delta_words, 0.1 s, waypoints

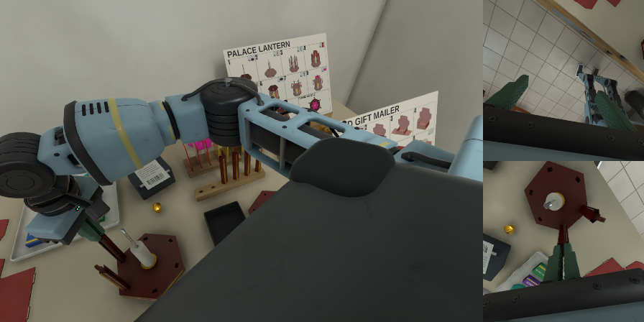R -303 434 207, 0 100 -1, -9 -1 -100, 5. L -434 246 -215, -1 100 0, 71 0 71, 110. Base. Head -45 46. Camera 1393, 0 72 69, 100 0 0

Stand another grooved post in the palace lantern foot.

R down 7 tipaway 0 open 19 L right 0 tipaway 0 B500500500 E501500
